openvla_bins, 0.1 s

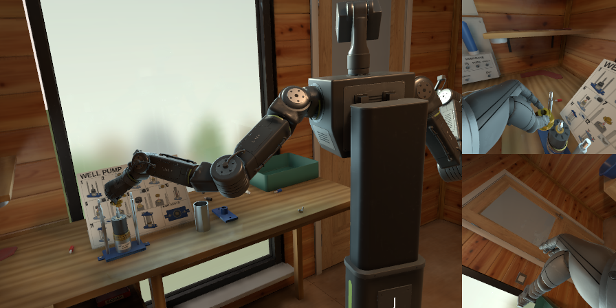R 757 -269 1529, -79 -22 57, 60 -10 79, 81, tips 13 -10 103, 18 89 104, 3 90 105, -11 90 102, -24 88 86. L -392 145 1206, -21 62 75, 89 -19 41, 6, tips 13 -27 104, 13 -53 106, 5 -38 52, -9 -36 47, -18 -35 43. Base. Camera 656, -8 -96 -26

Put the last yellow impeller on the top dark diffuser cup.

128 128 128 128 128 128 255 128 128 128 128 128 128 128 128 128 128 128 128 128 128 128 126 128 134 128 128 128 0 128 130 129 129 127 129 128 128 128 128 128 128 128 128 128 128 128 128
